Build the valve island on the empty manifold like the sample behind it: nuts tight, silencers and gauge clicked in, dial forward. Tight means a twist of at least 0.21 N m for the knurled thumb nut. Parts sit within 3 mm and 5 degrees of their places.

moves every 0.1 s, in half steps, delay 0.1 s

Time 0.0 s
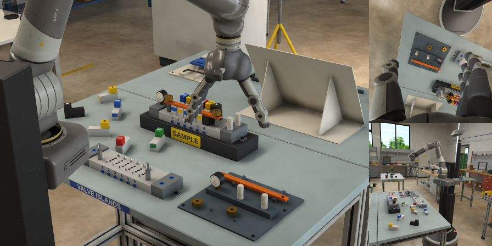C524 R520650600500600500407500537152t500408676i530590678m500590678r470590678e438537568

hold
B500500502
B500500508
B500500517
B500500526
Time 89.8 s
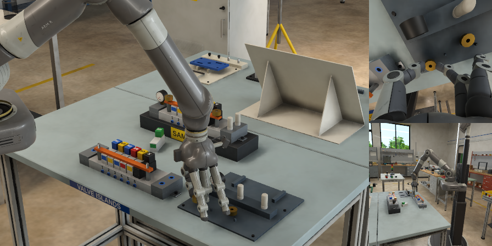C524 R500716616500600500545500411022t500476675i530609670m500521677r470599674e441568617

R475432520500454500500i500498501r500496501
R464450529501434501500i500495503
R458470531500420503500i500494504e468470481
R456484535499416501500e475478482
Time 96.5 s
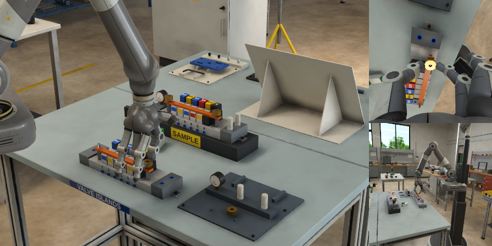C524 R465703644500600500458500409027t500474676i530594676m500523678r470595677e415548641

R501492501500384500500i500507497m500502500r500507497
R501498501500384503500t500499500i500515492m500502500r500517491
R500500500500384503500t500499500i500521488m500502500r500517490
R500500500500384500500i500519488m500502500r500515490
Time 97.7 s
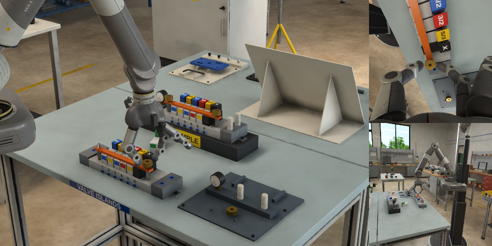C524 R465702644500600499585500553033t500470676i530624658m500527678r470625657e422548617

R500506500500434500500
R500502500500478500500
hold
hold
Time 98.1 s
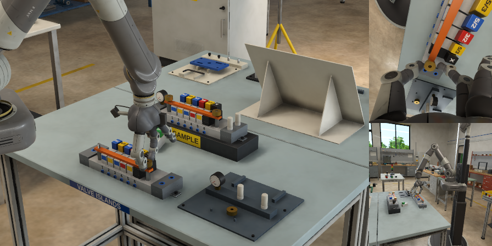C524 R465704644500600500536500593033t500470676i530622660m500527678r470625657e424551612

R500500500500506500500t500504500i500503497m500497500
R500500500500510500500t500505500
R500500500500518500500m500496500
R500500500500530500500t500499500m500496501
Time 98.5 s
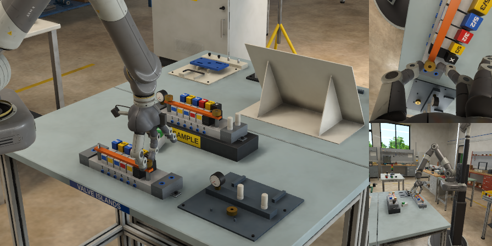C524 R465704644500600500539500592031t500472676i530622660m500526678r470625657e424551613

R500500500500560500500m500496501
R500500500499590499500t500505499i500503497m500495499r500499501e494494525
R500500500499602499500t500515495i500500499m500482492r500496503
R500500497500604500500t500524491i500497503m500470485r500493506
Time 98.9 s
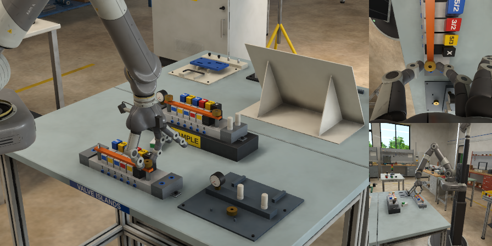C524 R465704644500600500575500566026t500472676i530621660m500522678r470625657e423550616

R500500497500604500500t500525490i500494505m500466483r500493506
R500500500500604500500i500494505m500465483r500492506
R500498500500604500500t500524490i500493505r500492506
R499498499500604500500i500494504r500492506
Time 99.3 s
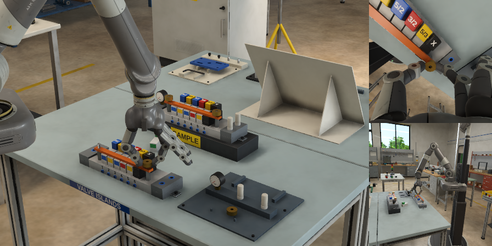C524 R465704644500600500600500502022t500476675i530616664m500521677r470618663e422549624

R499500499499604499500i500496503r500492505
R499500499499604499500i500495503m500466483r500492505
R499498499500604500500
R499498499500604500500t500523491i500498501r500493504
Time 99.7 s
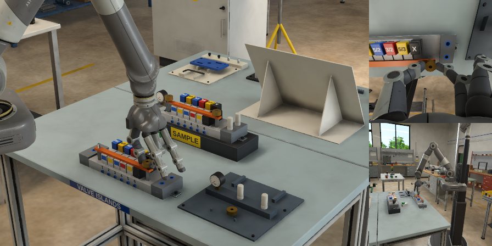C524 R465704644500600500563500423022t500476675i530609670m500521677r470607671e419548632

R499500499500604500500i500497502
R497500500500604500500
R497498500500604500500i500497502m500466484r500497501e489502532
R497500500500602500500i500499500r500497501
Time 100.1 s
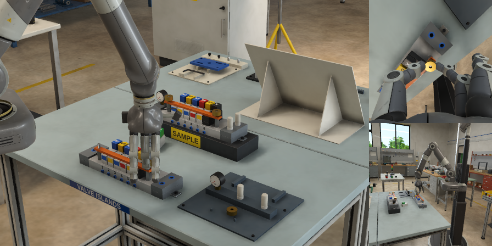C524 R465704643500600500498500400022t500476675i530605672m500521677r470601674e417549640

R497500500500602500500
R497500500499604499500t500522491m500467484r500496501
R496500501499604501500i500497501r500497501
R497500503500596500500i500496502m500468485e487510536
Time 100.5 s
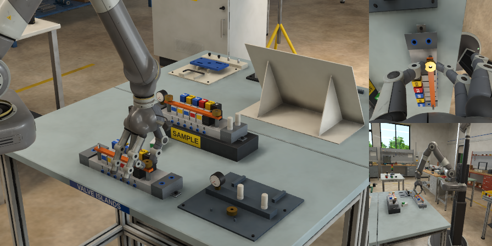C524 R465705643500600500421500439022t500476675i530603673m500521677r470597675e415550648

R499500501500560500500i500495502
Ri500495502
hold
R499498501500498500500i500497501
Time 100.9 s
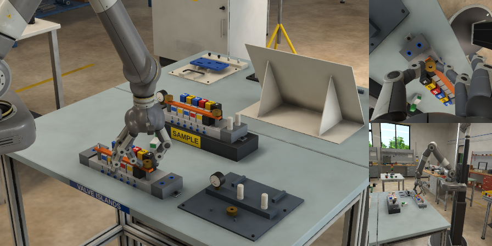C524 R465705643500600500402500482022t500476675i530598675m500521677r470595676e413552653

Rt500517494m500475490
Rt500506498i500501500m500491497
R497496503500490500500t500499500m500501500
R497494503500452500500t500498500m500502500
R499490501500412500500t500497500m500503500
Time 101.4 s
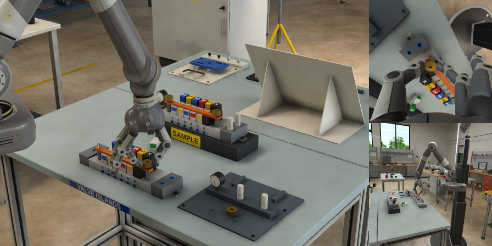C524 R465704644500600500402500479024t500475676i530597676m500522678r470595676e413551653

R500488497500394500500m500503500
R501490499500390500500t500498500
R500492500500390500500i500506497m500502500r500507497e507488455
R501494501500392500500i500516491r500516491e509490454
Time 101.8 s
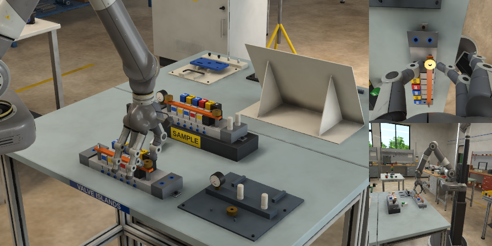C524 R465702644500600500442500419030t500472676i530597676m500525678r470595676e414548645

R501496499500394500500t500499500i500520487r500517491
R501498499500392500500i500519487m500501500r500516490
R500500500501392501500t500499500i500513490r500514490
R500500500500392503500i500508494m500501500r500511491
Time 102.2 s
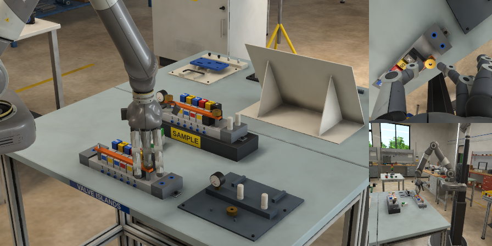C524 R465701643501600500510500401032t500471676i530613666m500526678r470610668e415547636

R500500500500394500500r500508493
R500500503500394500500i500502498
R500500500500392500500
R500500500501392501500i500501499r500501499
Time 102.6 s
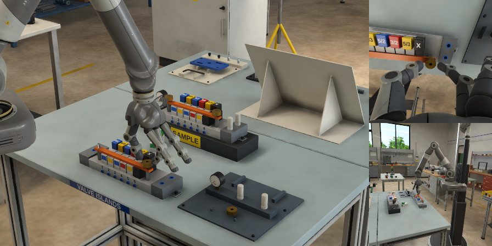C524 R465701644500600500586499449034t500470676i530624658m500527678r470623658e418547629

R500502500501394501500
R500504500500394500500
R500508500500394500500e517510462
R499510501500392500500e518512461
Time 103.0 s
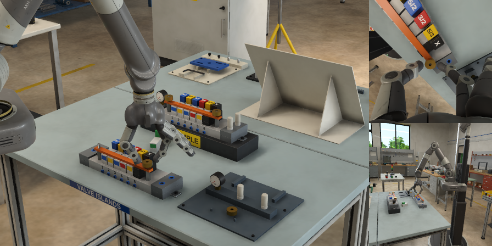C524 R465702644500600500596500529034t500470676i530625657m500527678r470624657e420547622

R500510500500392500500
R500510500500400500500
R500506500500440500500
R500502500500480500500
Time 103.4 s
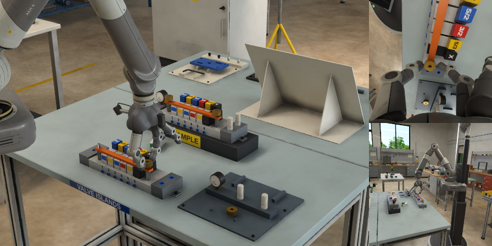C524 R465704644500600500545500589034t500470676i530625657m500527678r470624657e424550614

hold
hold
R500500500500506500500t500504500m500496500
R500500500500512500500t500505500m500495500
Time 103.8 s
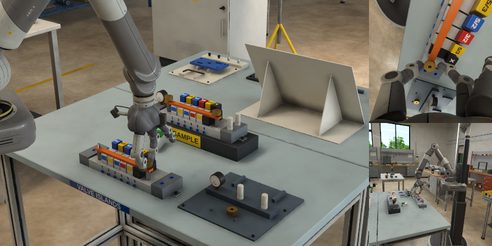C524 R465704644500600500536500593034t500470676i530625657m500527678r470624657e424550613

R500500500500518500500t500505500m500495500
R500500500500530500500t500501500m500495500
R500500500500560500500t500505498i500498502m500492497r500498502
R500500500500588500500t500514495i500494505m500480492r500496504
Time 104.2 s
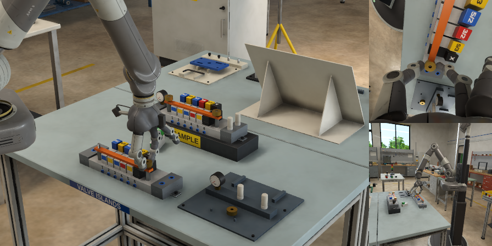C524 R465704644500600500550500587026t500474676i530625657m500523678r470624657e424550615

R500500500500602500500t500523490i500493506m500468484r500493506
R500500500500604500500t500524490i500492506m500467483r500492506
R500498500500604500500t500524490i500492506m500466483r500492506
R500498500500604500500i500492506r500492506
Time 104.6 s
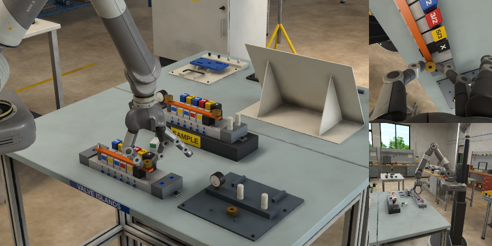C524 R465705644500600500595500531021t500476675i530618663m500521677r470618662e422549622

R500498500500604500500i500492505r500492505
R499498499500604500500i500492505r500492505e491498528
R499498499500604500500i500492505r500492505
R499498499500604500500i500492505r500492505
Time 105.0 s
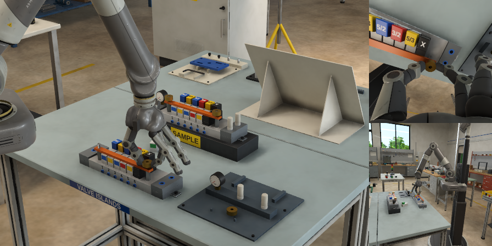C524 R465705644500600500589500454021t500476675i530608669m500521677r470608669e420549629

R497498500500604500500i500492505r500492505
R497498500500604500500i500494503r500492504
R497498500499604501500
R497498500499604501500
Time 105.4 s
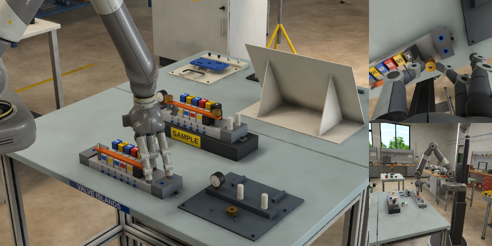C524 R465705644500600500528500404021t500476675i530599675m500521677r470599674e418549637

R497498500500604500500i500498501r500497501e489502532
R496498501499604499500
R496498501500602500500
R496498501500602500500
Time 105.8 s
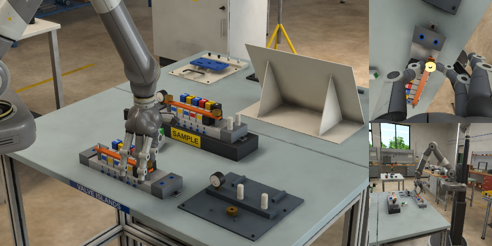C524 R465705643500600500450500413021t500476675i530597676m500521677r470595676e416550645

R496498501500604500500e487508539
R497498503500598500500
R497498503500560500500
hold
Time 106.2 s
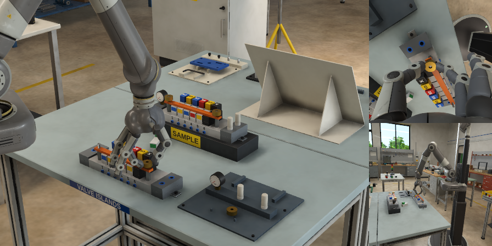C524 R465705643500600500406500465021t500476675i530596676m500521677r470594676e414552654

hold
R497498503500498500500
Rt500517494m500473489
R497496503t500506498m500490497
R497494503500490500500t500499500m500501500
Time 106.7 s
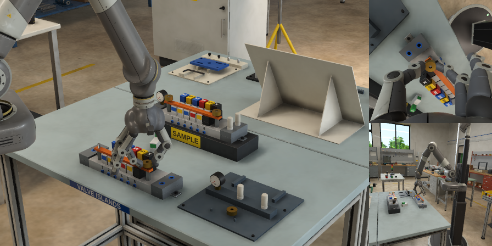C524 R465705643500600500402500482021t500476675i530596676m500521677r470594676e413552655

R497492503499452501500t500498500m500502500
R497490503499410501500t500497500m500503500
R500490500501392501500
R501490499501390501500t500499499
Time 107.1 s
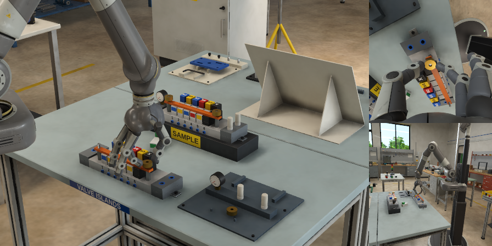C524 R465704644500600499409500459026t500474676i530596676m500523678r470594676e413550652

R501492499500392500500e507486449
R500494500500392500500t500499500i500512493m500502500r500513494e509490451
R500496500501394501500i500517490r500517491
R500498500501394501500t500498501i500518489m500502500r500517490
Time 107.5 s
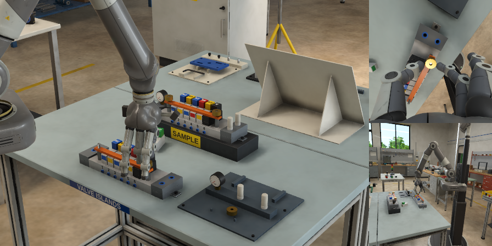C524 R465702644500600499470499405029t500472675i530596676m500525678r470595676e414547641

R500500500500392500500i500516489r500516489
R500500500500392500500i500513490m500501500r500514489
R500500500501392501500r500511492
R501500501501392501500r500506495
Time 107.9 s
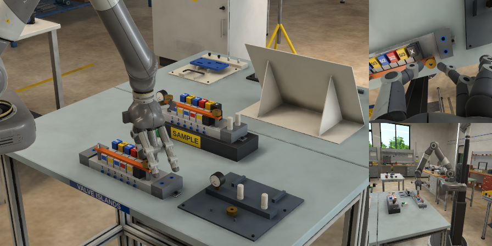C524 R465702644500600499558499419033t500471676i530619662m500527678r470618662e416547634

R500500500500394500500i500502498
R500500500500394500500r500501499
R500502500501392501500i500501499
R500504500501392501500
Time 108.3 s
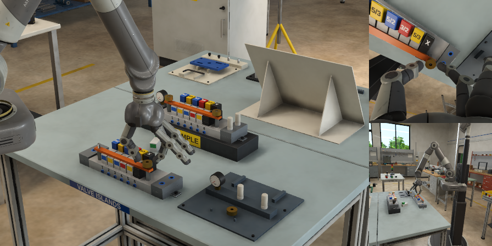C524 R465701644500600500599500488033t500471676i530624658m500527678r470624657e418547626

R500508500500394500500
R499510501500394500500
R499510501500392500500e518514461
R500508500500400500500
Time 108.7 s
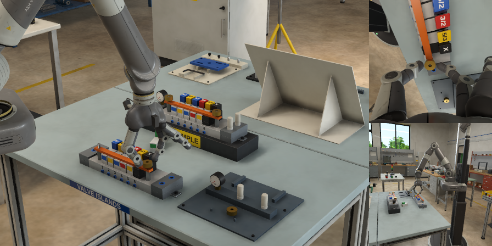C524 R465703644500600500576500565033t500471676i530624657m500527678r470625657e422549619

R500506497500440500500
R500502500500480500500
hold
hold
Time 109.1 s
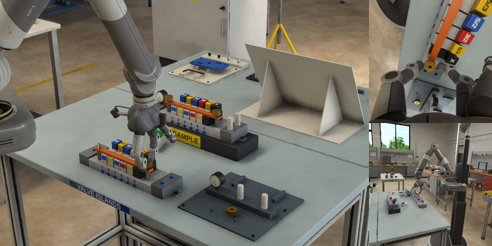C524 R465704644500600500536500593033t500471676i530624657m500527678r470625657e424550614

R500500500500506500500t500504500m500496500
R500502500500510500500t500505500
R500502500500518500500m500496500
R500500500500530500500t500499500m500496500
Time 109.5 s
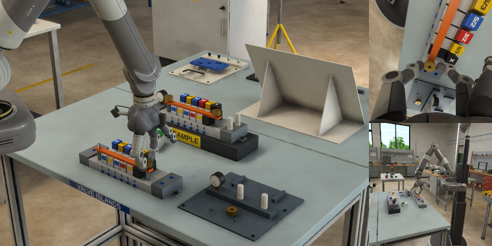C524 R465705644500600500540500592029t500473676i530624657m500525678r470625657e424550615

R500500500500558500500t500503499m500497499r500499501
R500500500500586500500t500511497i500495504m500485495r500495504
R500500500500598500500t500520492i500493506m500473488r500493506
R500500500500600500500t500524490i500492506m500466483r500492506
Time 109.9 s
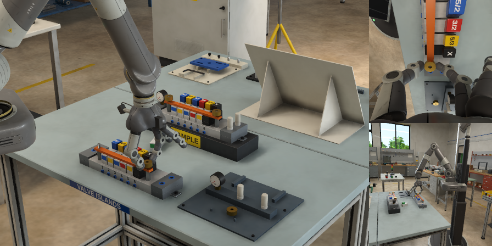C524 R465705644500600500575500567025t500474676i530624658m500522677r470623658e423550619

R500498500500600500500i500492506r500492506
R500498500500598500500t500524490i500492506m500465483r500492506
R499498499500598500500i500492505r500492505
R499498499500600500500i500492505r500492505
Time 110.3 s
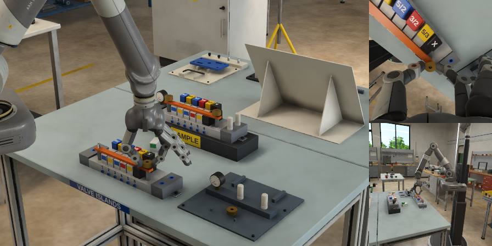C524 R465705644500600500600500496022t500476675i530614665m500521677r470614665e421549626

R499498499500600500500i500492505r500492505
R499498499500600500500i500492505r500492505
R497498500499600501500i500492505r500492505e490500531
R497498500499598501500i500491504r500491504
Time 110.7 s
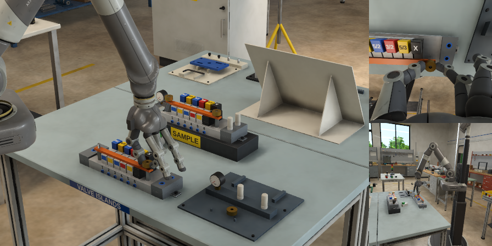C524 R465705644500600500569500428022t500476675i530604671m500521677r470604671e419549633

R497498500500598500500
R496498498499600499500
R494498500500600500500
R496498501500600500500
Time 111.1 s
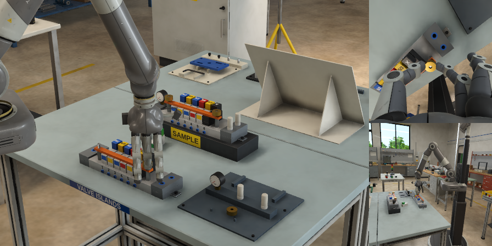C524 R465705644500600500500500400021t500476675i530595676m500521677r470595676e417549641

R496498501500600500500
R496498501500598500500
R496498501500598500500e489506535
R496498501500600500500
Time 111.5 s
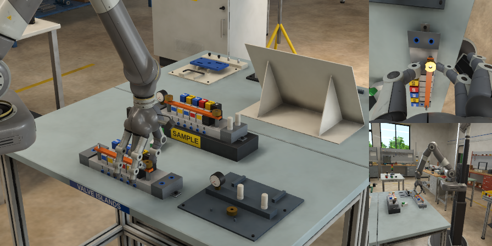C524 R465705643500600500431500428021t500476675i530595676m500521677r470595676e415551649

R496498504500600500500
R496498504500592500500
R497498503500556500500
R497498503500518500500
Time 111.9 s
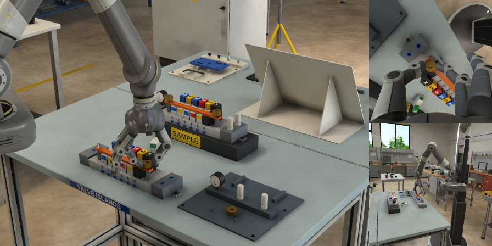C524 R465705643500600500400500494021t500476675i530595676m500521677r470595676e412553658

hold
hold
Rt500512496m500481493
R498494504500490500500t500501500m500499500
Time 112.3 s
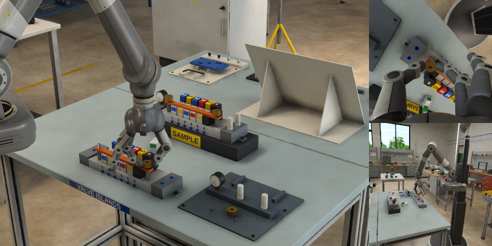C524 R465705643500600500400500503022t500476675i530595676m500521677r470595676e412554660

R497492503500450500500t500499500m500501500
R497490503501406501500t500498500m500502500e506480453
R499488501500388503500t500497499m500502499e509478445
R500488500500386500500i500502499m500503499r500502499e506480448
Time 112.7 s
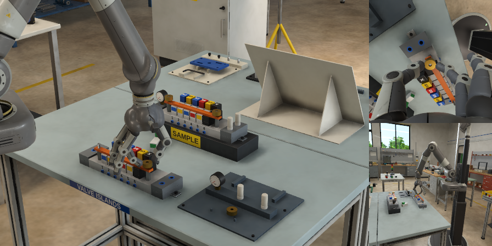C524 R465704644500600500405500468026t500473676i530595676m500523678r470595676e412551655

R500492500500386500500m500502500
R500494500500386500500t500499500i500513493m500502500r500513493
R501496499501386501500t500499501i500520489m500502501r500520489
R501498499501386501500t500499501i500518490r500517490
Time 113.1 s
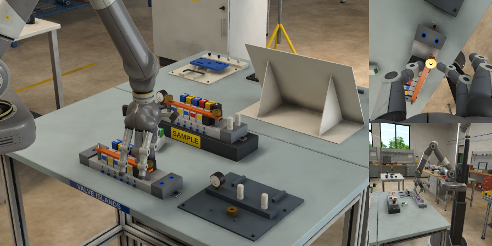C524 R465702644500600500475500403031t500472675i530602672m500526677r470602672e413548645

R500500500500386500500t500499501i500513491r500513491
R500500500500388500500i500510492r500510492
R500500500501388501500i500508493r500509493
R500500500501388501500m500501500
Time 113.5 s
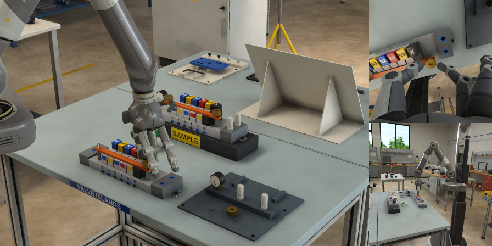C524 R465702644500600499549499413033t500471676i530619662m500527678r470618662e416547636

R500500500500386500500
R500500500500386500500
R500502500501386501500e514504457
R500504500501388501500
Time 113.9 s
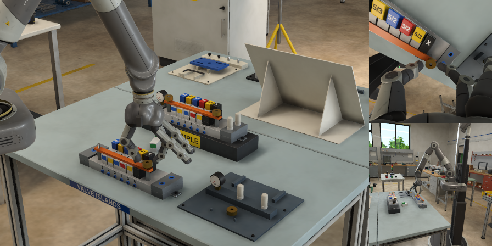C524 R465702644500600500600500492034t500471676i530624657m500528678r470625657e418547629

R500506500500388500500
R499510501500388500500
R499512501500386500500
R500510500500394500500
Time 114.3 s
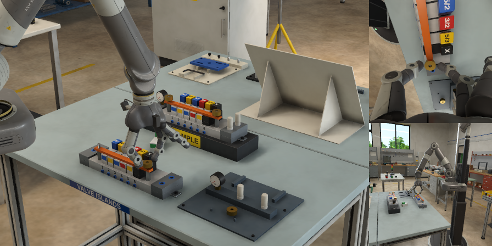C524 R465703644500600500570500571034t500471676i530624657m500528678r470625657e421548620

R500504500500436500500
R500502500500480500500
hold
hold
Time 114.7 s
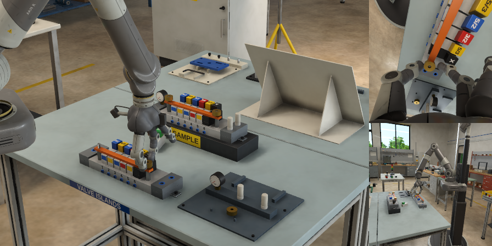C524 R465705644500600500536500593034t500471676i530624657m500528678r470625657e424550616

R500500500500504500500t500505500m500496500
R500500500500510500500
R500500500500518500500t500506500m500495500
R500500500500530500500t500500499m500495500
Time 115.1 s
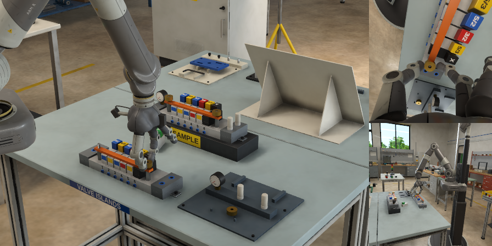C524 R465705644500600500542500591028t500473676i530624657m500525678r470625657e424550617

R500500500500558500500t500503499m500497499e498498510
R500500500500586500500t500512495i500496504m500485494r500497503
R500500500500598500500t500521492i500493506m500473488r500493506
R500500500500600500500t500525490i500493506m500466484r500493506
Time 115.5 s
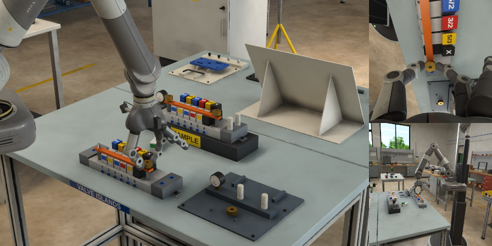C524 R465705644500600500581500559023t500475675i530623658m500521677r470623658e423549620

R500498500500600500500i500492506m500467484r500492506
R500498500500600500500i500492506m500466484r500492506
R500498500500600500500i500492506r500492506
R499498499500598500500i500492505r500492505
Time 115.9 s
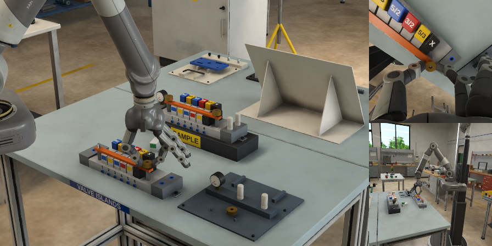C524 R465705644500600500599500487021t500477675i530613666m500521677r470614666e421549627

R499498499500598500500i500492505r500492505
R499498499500600500500i500492505r500493504
R499498499500600500500i500492505r500492504
R497498500499600501500
